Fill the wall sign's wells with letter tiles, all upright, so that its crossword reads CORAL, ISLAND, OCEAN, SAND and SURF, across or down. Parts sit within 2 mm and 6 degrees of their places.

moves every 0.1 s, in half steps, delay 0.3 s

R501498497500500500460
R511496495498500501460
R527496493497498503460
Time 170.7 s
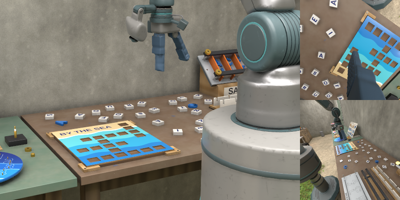C515 R505578617500600500427500432090e540451553

R552498489496496506460
R576502485492494508481
R592510480489492509500
R596518481490492511500
R588524482491494508500
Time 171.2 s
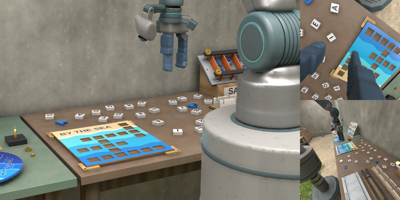C515 R516578615496600496429495430036e546449553

R574524484492494506500
R551520487494494502500
R529512492496498502500
R512504493
R505500496
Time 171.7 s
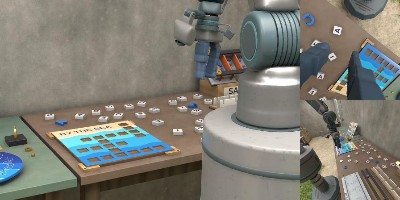C515 R537584611488599488434483427036e556450556

hold
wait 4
R499496494
hold
hold
hold
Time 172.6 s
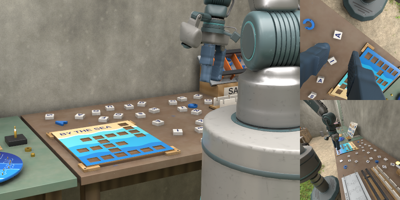C515 R539585610488598487434482427036e556450557

hold
R499504498e499508503
R499516498e498520501
R501530497e498534501
R500542496e499542503
R500550496e497548508
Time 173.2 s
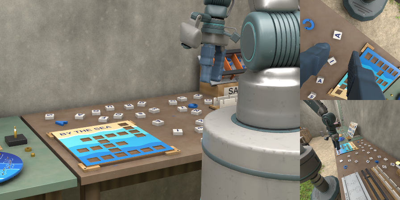C515 R539587610488598487434482427036e556452557

R499548498e499546507
R499542498e499544503
R501540497e499544503
R500540496e499542503
R501536497e498540501
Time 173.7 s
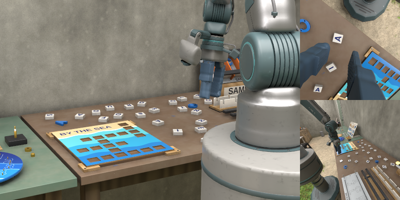C515 R539600610488598487434482427036e556464558

R499536498e500540500
R499536498e500542500
R499538498e498542501
R501538497e498542501
R501540497e498542501
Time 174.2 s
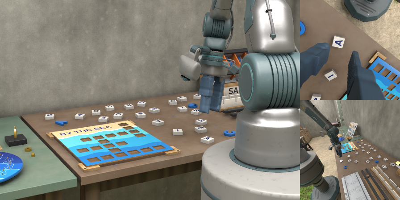C515 R539610610488598487434482427036e556472558

R500540496e498542501
R498534496e499540498
R499522498e501536491
R499510498
hold
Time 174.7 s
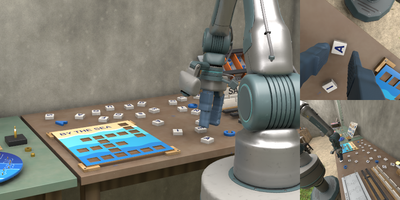C515 R539621610488598487434482427036e556484558

hold
hold
hold
R502514499
R503528501502500499500
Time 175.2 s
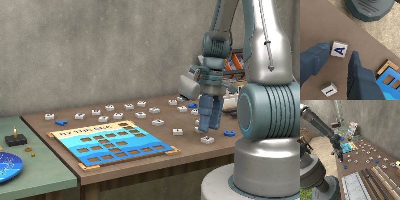C515 R538623610488598487434482427036e556488557

R501534502
R499530498
R500522496
R501512497
hold
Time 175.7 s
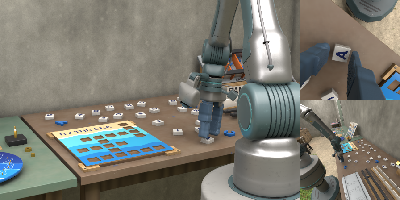C515 R539629610489599487434483427036e556490561

hold
R499498498500500500463
hold
hold
hold
hold
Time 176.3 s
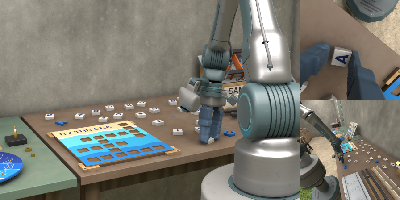C515 R539632610489599487434483427036e555492563

hold
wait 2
R499482498
R499468498500498500500
R492468492500494500500
R481474486500486500500
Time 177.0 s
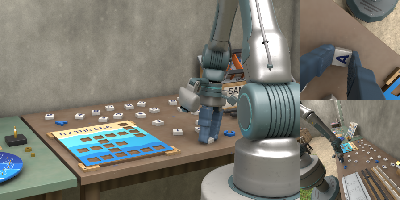C515 R539631610489599487434483427028e555491562

R460478472500472500500
R441478460500460500500
R427478453500450500500
R422478451501446502500
R419482448499444503500
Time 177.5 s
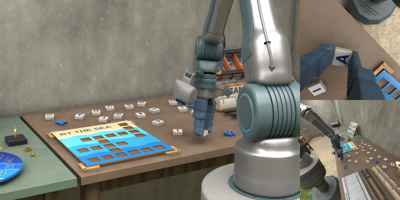C515 R531624605492599486450483415028e552488556

R416488447498442501500
R415494449498440501500
R418500450499442503500
R420508451499444503500
R426512455499448503500
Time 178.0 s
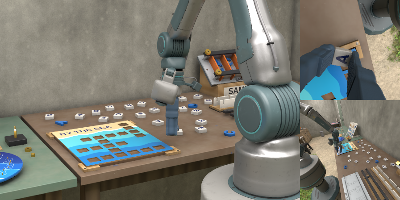C515 R508621592501599483500483401028e541487548

R439516463498456501500
R451518473498466501500
R469514483499478503500
R484506489501488502500
R496500495
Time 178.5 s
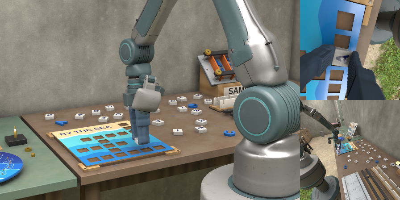C515 R490625582508598484543482411028e529490546

hold
hold
hold
hold
R503498501
hold
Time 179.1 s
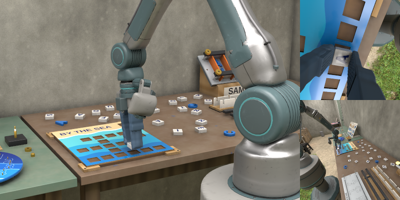C515 R488626581508599485548483414028e527491546

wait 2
R501504497
R501508497498500501500
R501510497
R502512499
R502512499
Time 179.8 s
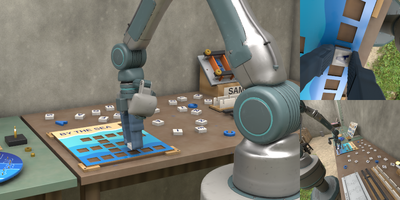C515 R488627581508598485547483414028e527491547

R502508499
R502506499
R502506499
hold
R502506499
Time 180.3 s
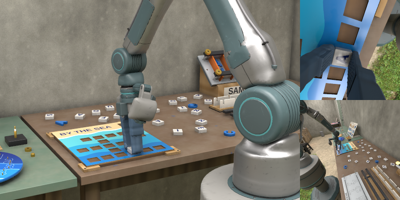C515 R488629581508598484547483414028e525492548

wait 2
R500506496
R499506494
R498506496
R498502501
R502502504
R504502505
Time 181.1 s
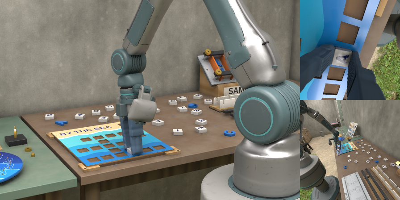C515 R488630580508599485547483414028e525492548

R505502502
R506502498
hold
R501502497
hold
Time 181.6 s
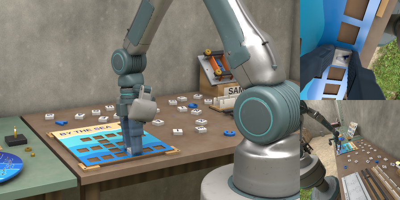C515 R488630581508599485548483414028e525492549

hold
R502500499
R502498499499500498510
R502498499500500500504
hold
hold
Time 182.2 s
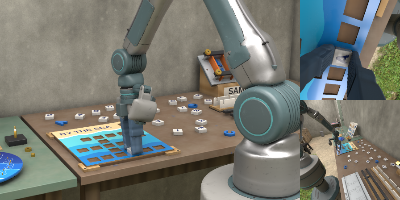C515 R488630581508598485547483414028e525493549

hold
hold
hold
R501486497
R503472501
R510472509498504501500
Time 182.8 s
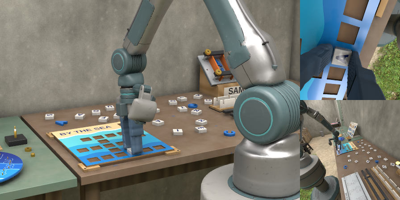C515 R488630581508599485548483414032e525492548

R518482523497512499504
R530484539499520498500
R539482555502528499500
R548482566502534499500
R553486573500536500500
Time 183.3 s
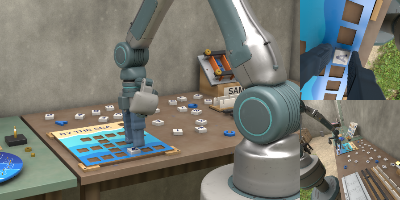C515 R490625584507598483542482411035e529491549

R554492575500536500500
R552494576502536499500
R552496576502538499500
R553496577502538499500
R553498577502538499500
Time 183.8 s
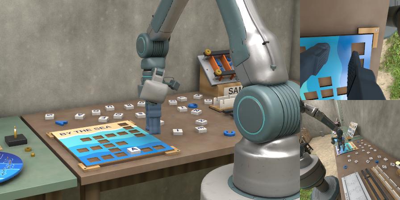C515 R502622601502598482515482403036e536491555

R552502576502536499500
R553504577502536499500
R553504577502538499500
R553506577501538497500
R552506576501536497500
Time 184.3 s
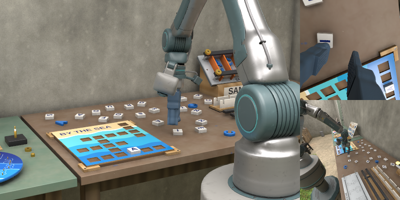C515 R518622625495598483477482404036e545497569

R549508575502534499500
R548506571502534499500
R540506559502530499500
R531504548502522499500
R519502529502514499500
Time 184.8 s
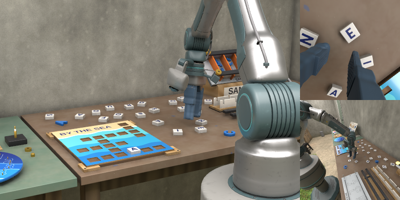C515 R532624646490598485446482418036e553506581

R511500515502508499500
R504498505
hold
hold
hold
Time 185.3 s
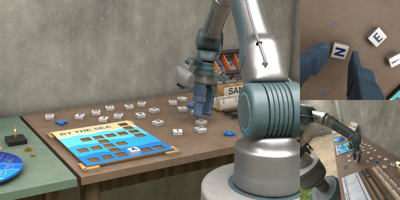C515 R538625656488598487434483427036e555510585

hold
hold
R498496496
hold
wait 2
R500508496500502500500
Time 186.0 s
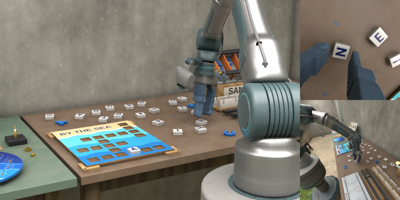C515 R538625656488599487434483427036e555510585

R500518496
R498524496500502500500
R499520498
R499514498
R501506497
hold
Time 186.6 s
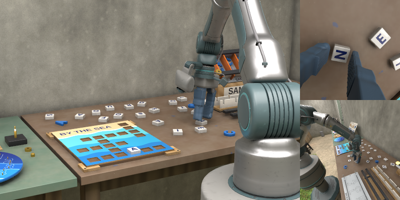C515 R538630655488598487433483428036e555512586

hold
R499498498500500500463
hold
hold
hold
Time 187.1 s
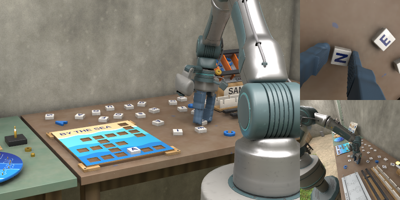C515 R538631655488598487433483428036e555512587

hold
hold
R501482497
R500468496
R494468487501496502500
R487476475500490500500
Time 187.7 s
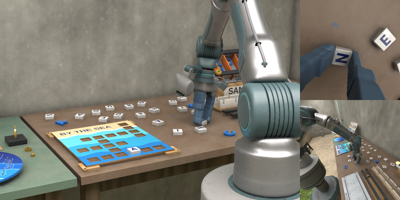C515 R538631655488598487433483428028e555512587

R476482458500480500500
R467484443500472500500
R461484430500466500500
R460484426500464500500
R459484424500464500500
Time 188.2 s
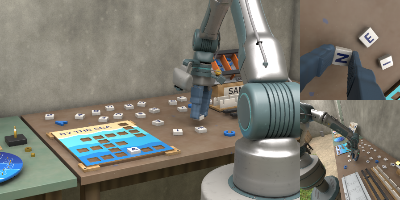C515 R533625647490598486443483419028e553505580

R458486422498462501500
R455488421498462501500
R456490423498462501500
R456490423498462501500
R459492424500462500500
